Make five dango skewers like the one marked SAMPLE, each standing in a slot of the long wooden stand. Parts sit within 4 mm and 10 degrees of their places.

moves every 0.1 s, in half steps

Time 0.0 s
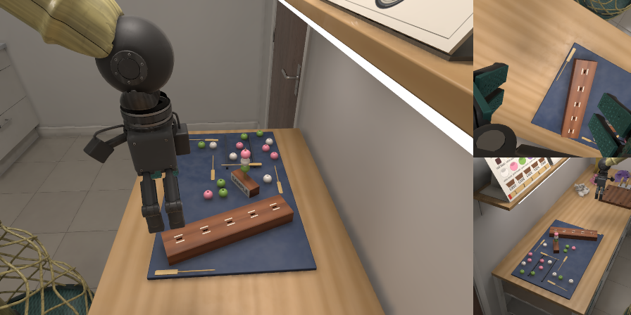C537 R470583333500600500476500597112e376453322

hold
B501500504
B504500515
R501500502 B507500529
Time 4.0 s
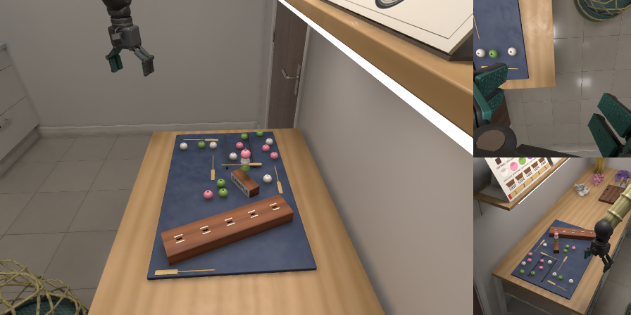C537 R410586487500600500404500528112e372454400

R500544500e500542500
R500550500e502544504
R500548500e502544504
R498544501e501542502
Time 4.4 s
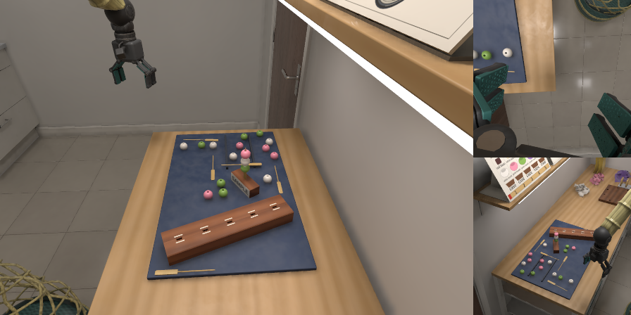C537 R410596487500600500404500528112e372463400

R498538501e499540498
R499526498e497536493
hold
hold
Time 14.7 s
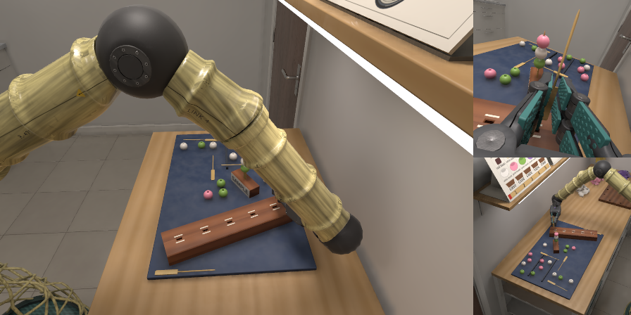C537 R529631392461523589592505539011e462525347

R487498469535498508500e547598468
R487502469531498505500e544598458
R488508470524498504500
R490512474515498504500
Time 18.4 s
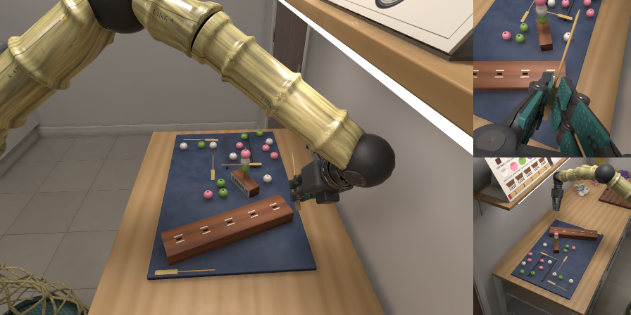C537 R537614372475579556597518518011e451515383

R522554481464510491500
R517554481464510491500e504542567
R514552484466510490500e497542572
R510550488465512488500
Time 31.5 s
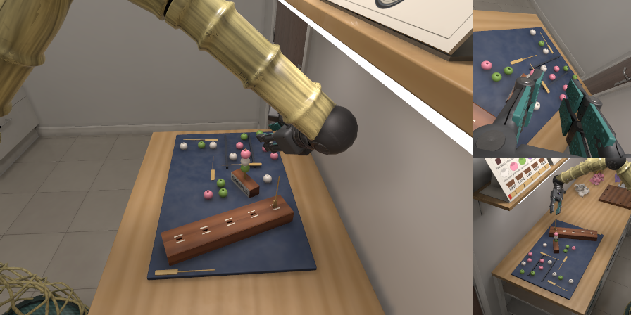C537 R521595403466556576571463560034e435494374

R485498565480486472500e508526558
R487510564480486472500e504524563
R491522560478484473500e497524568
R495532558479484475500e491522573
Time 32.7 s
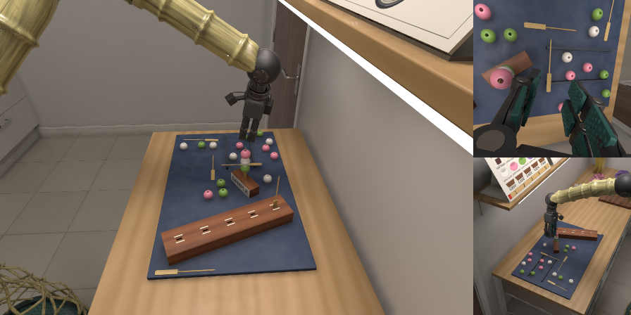C537 R508615441489596525517477596040e410501425

R492562535476480483500e475552577
R498570528474478484500
R495572527473478486500
R487568528479482488500
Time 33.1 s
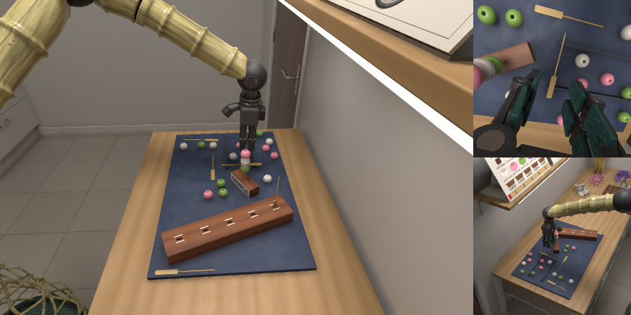C537 R508629446496600507501493600040e404513441

R485568523484486490500e483556553
R492558511490492494500
R499544503
R500520500
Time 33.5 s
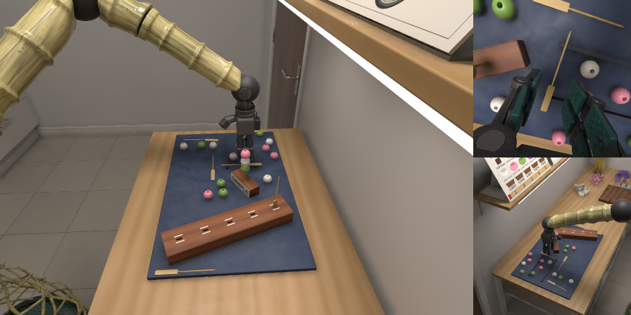C537 R506642449500600499494501600040e402522448

hold
R496494500
hold
hold
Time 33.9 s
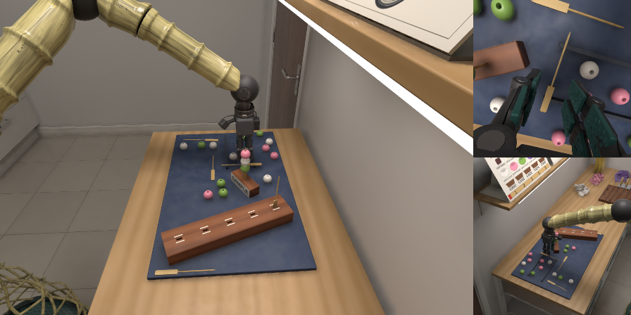C537 R506642449501600499495501600040e403522448

hold
R500498500
R502500499
R504504498
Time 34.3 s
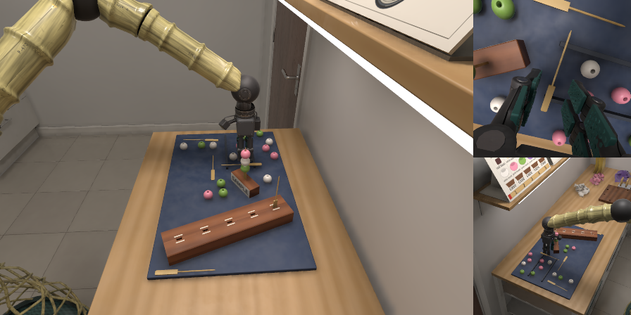C537 R506642449501600499495501600040e403522448

hold
hold
hold
R501506502500500500488
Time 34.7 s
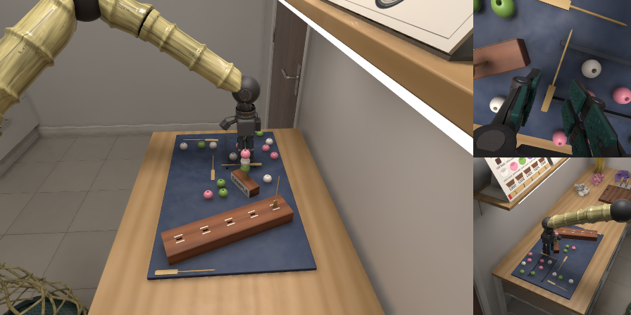C537 R507643449501600500495501600040e404523448

R506518504500502500500
R508534503
R505540502500502500500
R501534502
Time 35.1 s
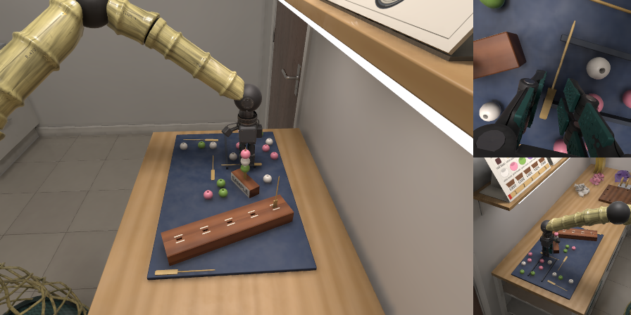C537 R508649450500600499496501600028e407527449

R498522501e507516505
R497514499e503512505
R497508499
hold
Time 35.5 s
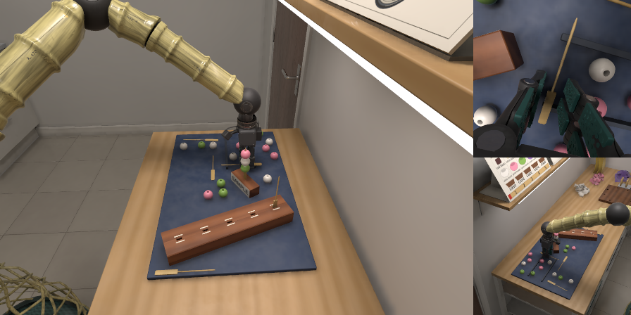C537 R508652450501600500496500600028e407529450

hold
R498506501499500503472
hold
hold
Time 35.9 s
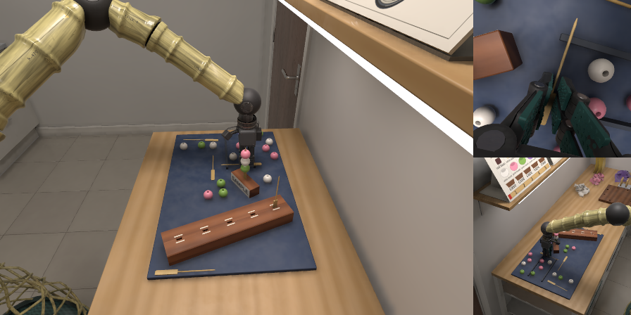C537 R508652450500600500496500600011e408529449

R499504498
hold
hold
R499490498
R499470498
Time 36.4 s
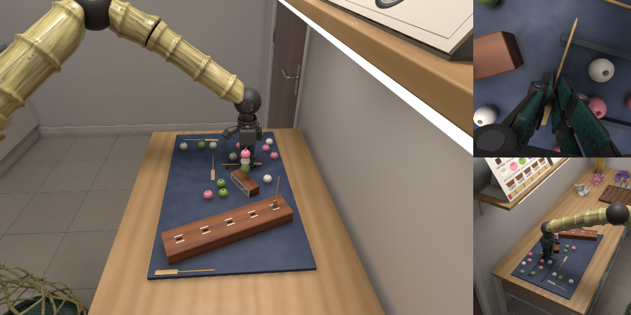C537 R508651450500600499496501600011e407528449

R499442498505504502500
R498420496509508505500e490452474
R498416492515514508500e501446462
R498424492521518512500e514442446
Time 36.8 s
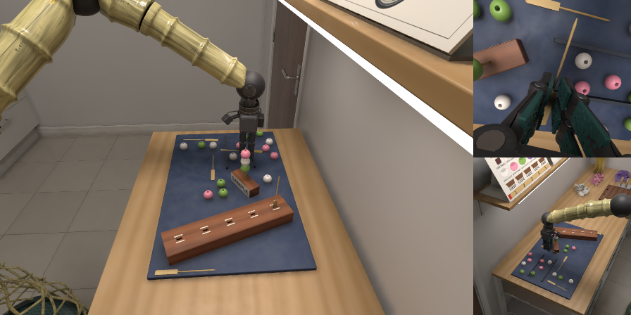C537 R508637449497600506502494600011e406519444

R501434488525520515500e525442437
R501438484526522516500e528446433
R499440480527522518500e529450431
R499442476527522518500e529456428
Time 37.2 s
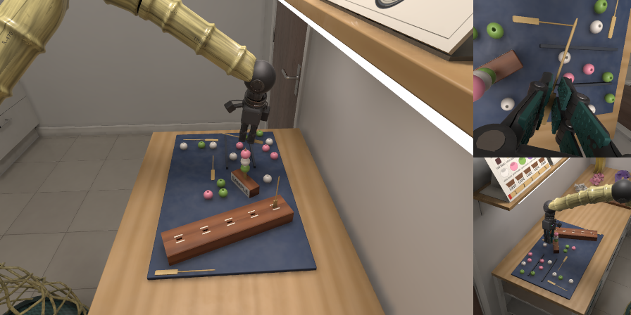C537 R508622446487595529522475594011e411507430

R499446470525522519500e531458427
R500450464524520522500e531464427
R501454457524520522500
R501460453522518523500
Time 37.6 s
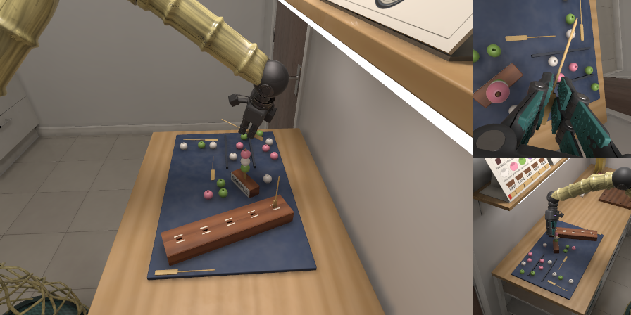C537 R509611437479586547541464584011e418499414

R502466448522518523500
R502474444523518524500
R501482442521516525500e543494424
R502488439521516525500e543502428
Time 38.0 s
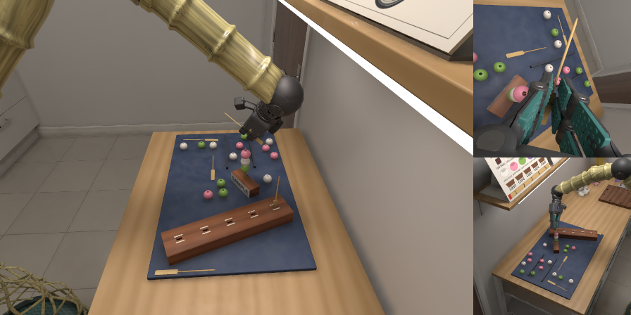C537 R509606425472572563558460571011e426495397

R502496441520516528500
R502502439520514528500
R502506439520512528500
R501510442520512528500e549524427
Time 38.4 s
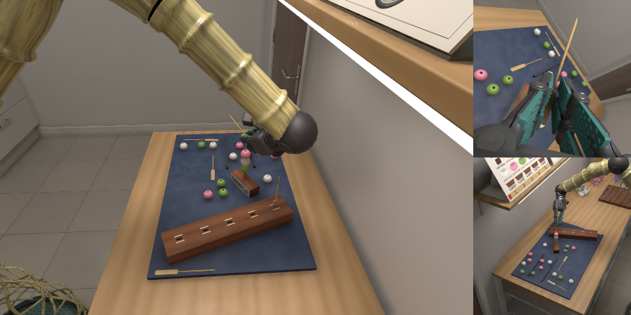C537 R510607412466555576573465558011e436497380

R501514442519512531500e549530432
R501518442519510531500e551536431
R501522442519508531500e549542432
R502524444519508531500e547546433
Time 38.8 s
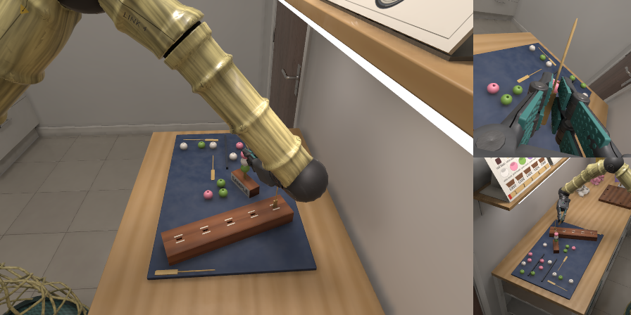C537 R511611399462535586584476548011e447505365

R501526446519508531500e546550435
R502528448518506532500
R501532451518504532500
R498534454517504530500
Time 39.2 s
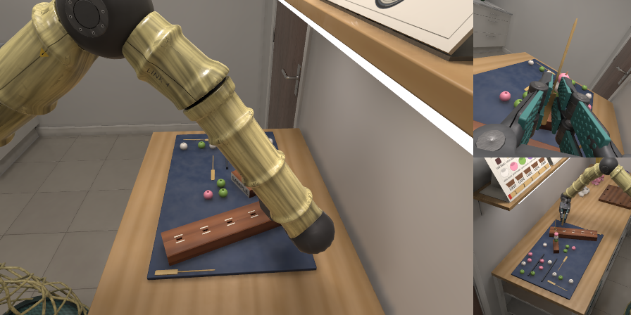C537 R512618388460513591590491542011e457516352

R495536458515502526500
R493536463512500521500
R491534473508500512500
R489530483504500505500
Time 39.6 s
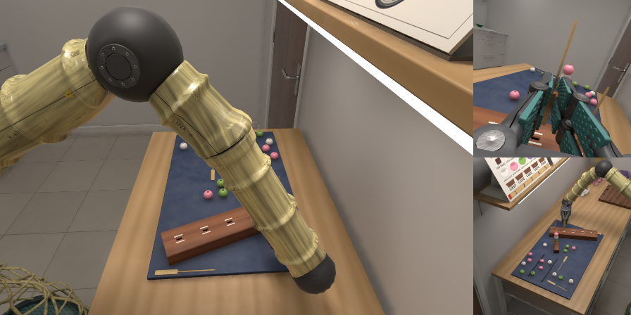C537 R514628380460501591591500540011e462526344

R486520494501500502500
R483510502
R485498505
hold
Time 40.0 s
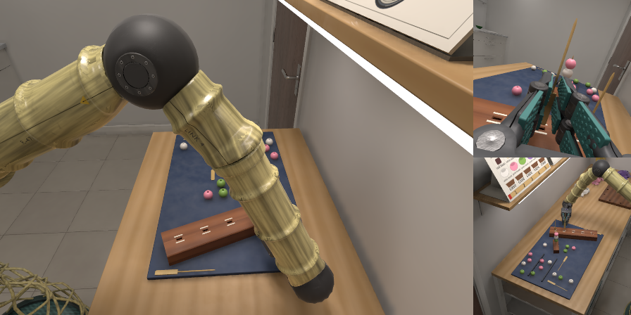C537 R513631379460500592592501540011e462525344

hold
hold
hold
hold
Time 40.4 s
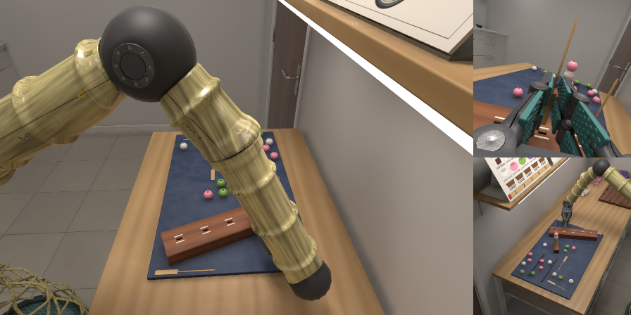C537 R512630379460500592592501540011e461523344

R498502505
R496502506
R498502505
hold
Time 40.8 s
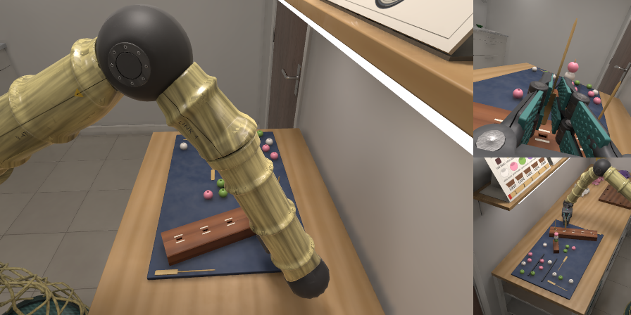C537 R511629380460500591591500540011e461523344

hold
R501504502
R503506505
R505510506
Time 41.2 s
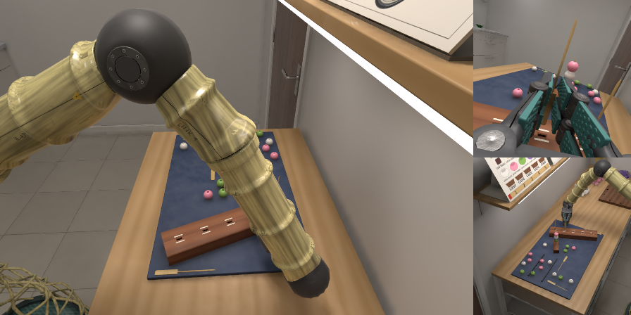C537 R511630380459500591591501541011e462525344

R505516506502498499500
R504520505
R504520503
R503518501499500498500
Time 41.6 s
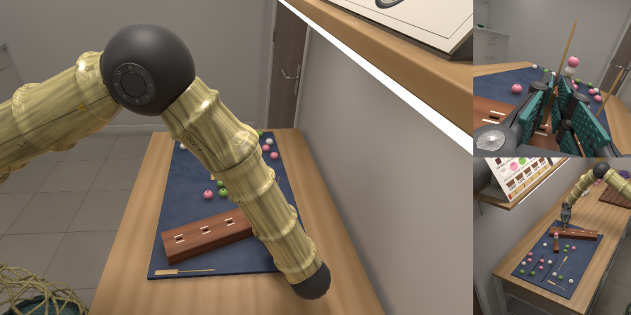C537 R512634381459500591591500541011e464529343

R501518502
R499518503
R496522502
R496530502
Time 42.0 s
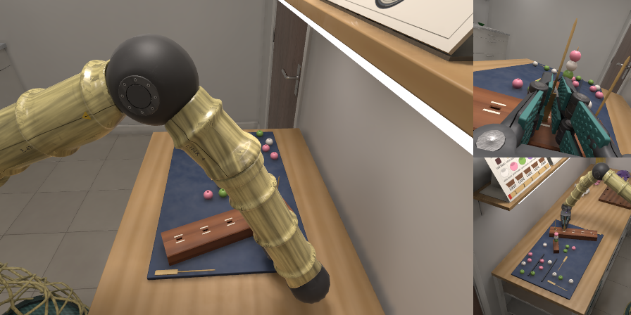C537 R513638381459500591591499541011e466532342

R498530501
R498524501
R498514501
hold
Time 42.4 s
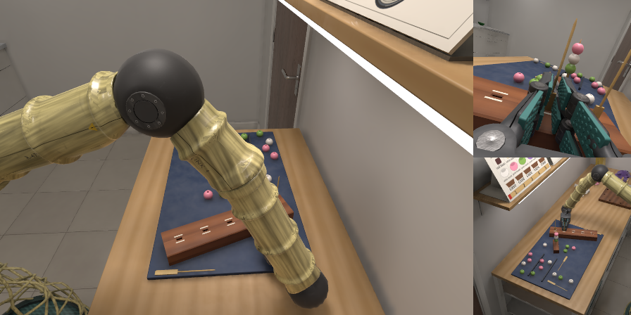C537 R513642381458500591591499542011e467536340

hold
R497502504500500500523
hold
hold
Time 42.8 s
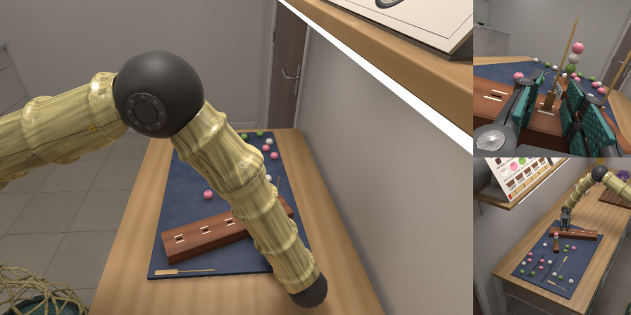C537 R513642381459500591591499541035e468537340

hold
R498492496
R502480490
R502456490496498500500
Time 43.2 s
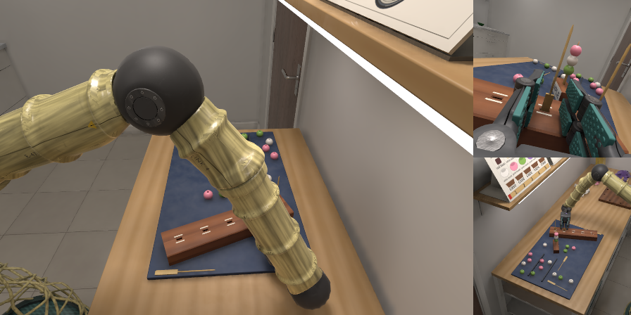C537 R513641380459500591591500541034e467535340

R498426496490498498500
R491408509482500495500e483462533
R482408518472500493500
R475414530465500492500
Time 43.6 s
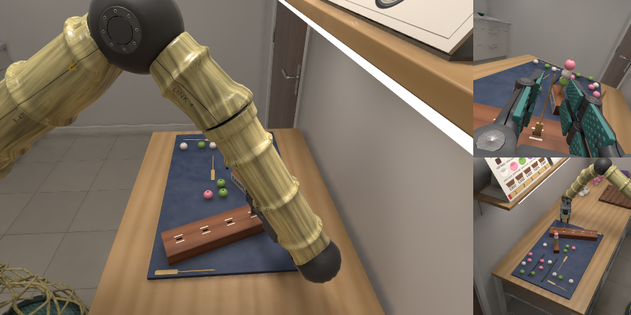C537 R513622381459516590591504541034e457516351

R471424541463500492500
R465438552463502492500
R463454562461502492500e482492582
R464470568461502492500e486506591
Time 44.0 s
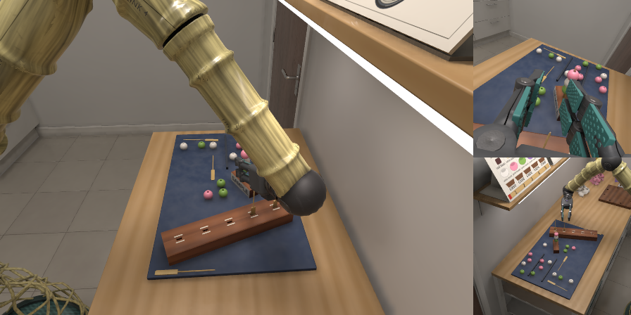C537 R506610392463544582592510537034e438497373

R466488572463504492500e489518592
R470504570463504493500
R472518567463504493500
R478530564463506492500
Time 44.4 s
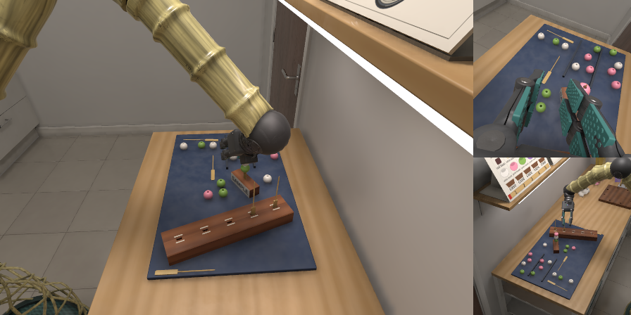C537 R495609408470568567594512530034e424493397

R486538562463508492500e465534611
R490544558463508493506e448536617
R487552555463508493500e431536618
R471542559463508489500e418538615
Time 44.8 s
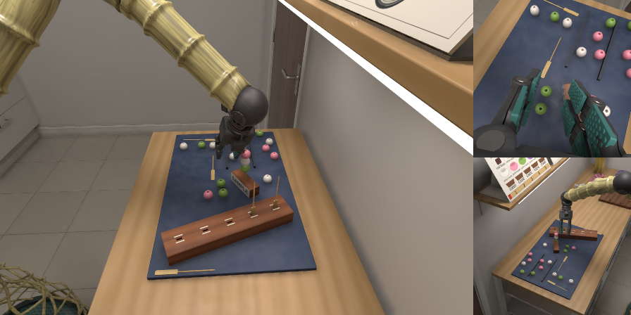C537 R492619421477585547597514521040e411500422

R458532565464506486500e408542613
R453532563464508486500e411554610
R456538561464510484500
R464546558464508484500
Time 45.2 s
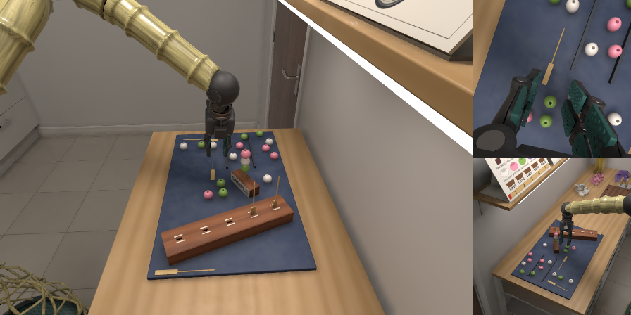C537 R484626433488596526599509513040e389510446

R474556552465508488500
R487566546468508489500e426590581
R481568547475508490500e431590569
R474554542482504491500
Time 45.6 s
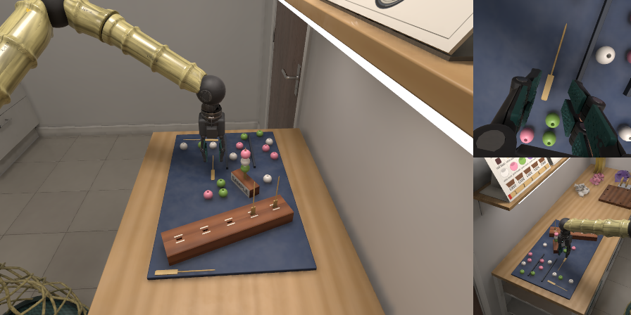C537 R478641445498600502600502505040e374529463

R480538523491502495500
R495526507
hold
R498502501
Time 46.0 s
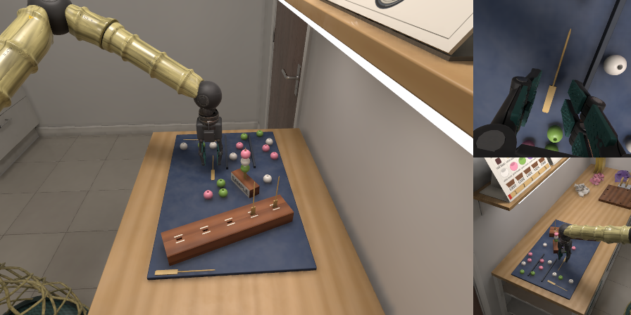C537 R477646447499600499600501504040e371535466

hold
hold
hold
R502500499
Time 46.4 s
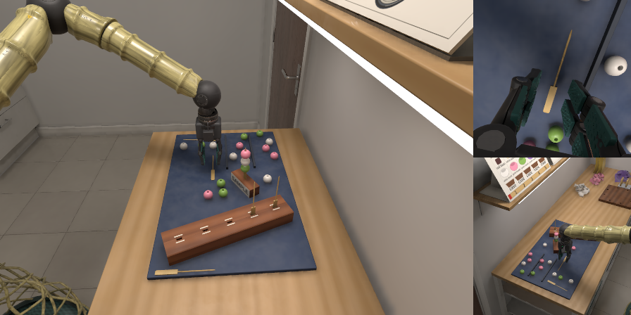C537 R477646447499600500600501505040e371535466

R501498497
R502498495
R503500496
hold
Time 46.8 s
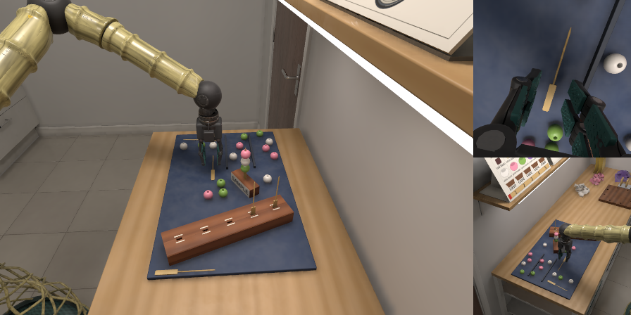C537 R477646446499600500600501505040e372534466

R500500500
hold
R499502498500500500488
R503510496
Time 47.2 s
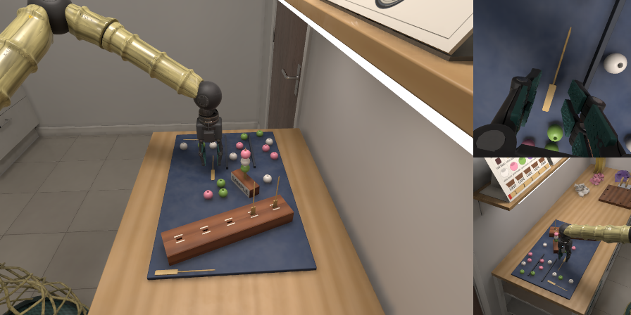C537 R477646446499600500600501505040e372535466

R505520496501498497500
R505534497e510518506
R502538499e511524508
R500532500500498500500e510518506
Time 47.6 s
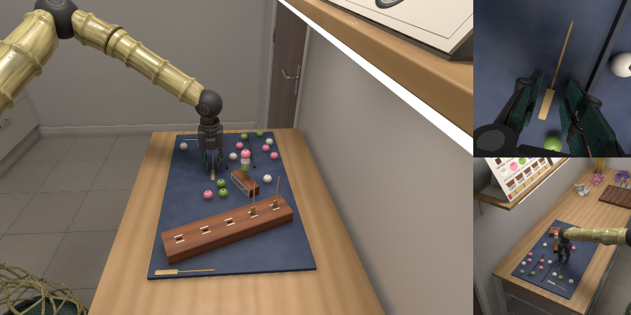C537 R478652446500600500600500505034e374538467

R499522498
R499512498
R498508501
hold
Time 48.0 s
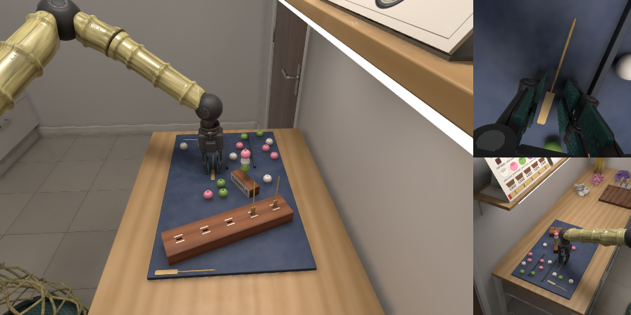C537 R478655446500600500600500506028e376539468

R498508501500500500472
hold
hold
hold
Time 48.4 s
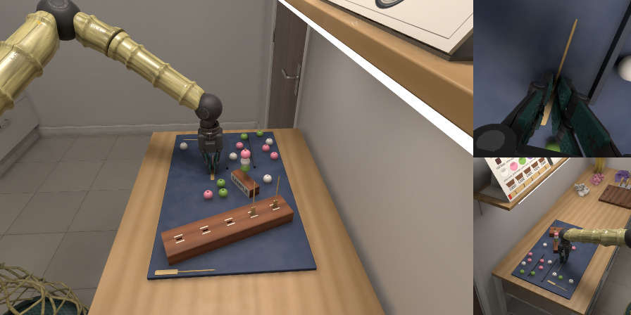C537 R478655446500600500600500507011e376539468

hold
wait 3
R502490499
R503472496
R505450482505500502500e501464484
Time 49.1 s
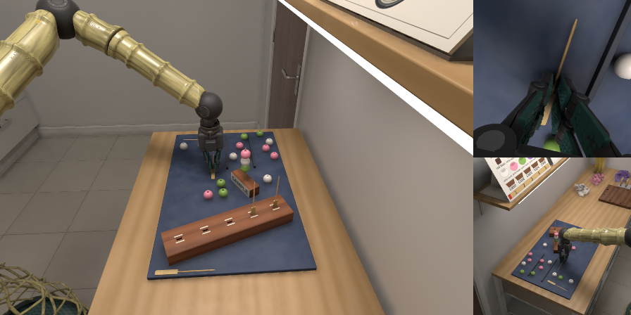C537 R478654445500600500600500507011e375537467

R506436466511498504500e519448471
R511440455520496508500e549426450
R513452449528492513500e575416430
R512460447534492515500e587418418
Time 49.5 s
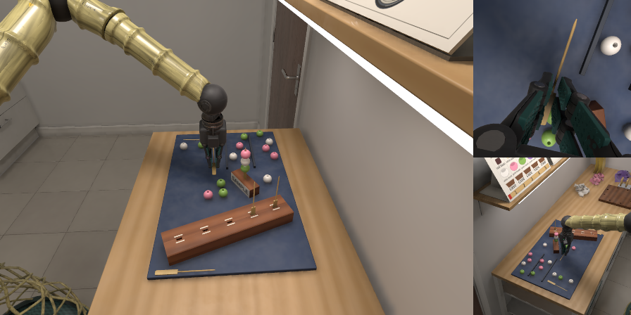C537 R480641437495599514599504510011e384523457

R512462447536492514500e590426410
R511462446536492514500e590434405
R511464446535492512500
R513468445535492512500
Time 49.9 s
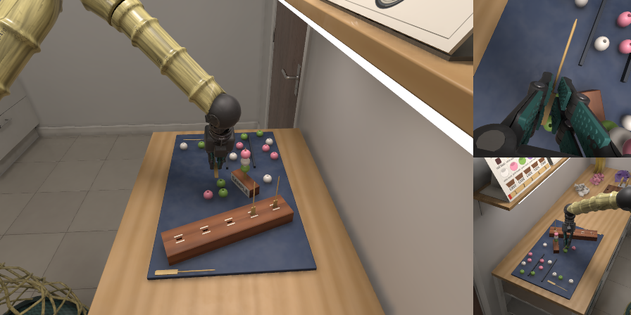C537 R483633425484591539598510518011e403508437

R512470443535492512500
R512470443537494511500e583470391
R512472443537494511500
R512474443536494509500
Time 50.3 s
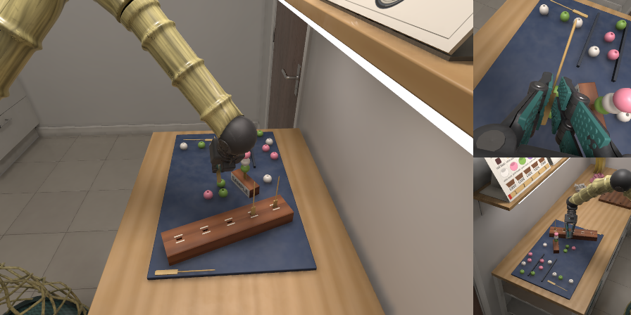C537 R486626413474575560596512526011e421500413

R513476440536494509500
R513478440537494508500e570502388
R513480440537494508500e567512390
R512482438536496509500e564518389
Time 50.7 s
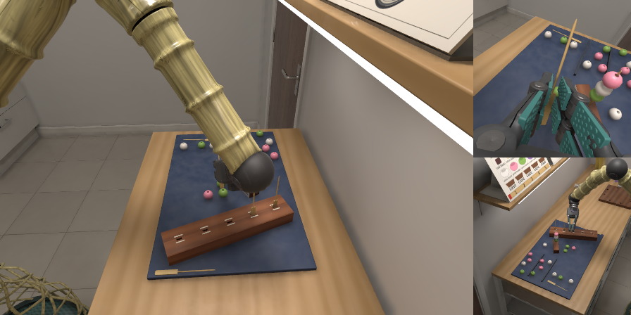C537 R489621400467554577594510533011e436500388

R512484438537496508500e559524389
R513488436537496508500e559532392
R514492438537496508500e556540395
R515502439537498508500e553548399
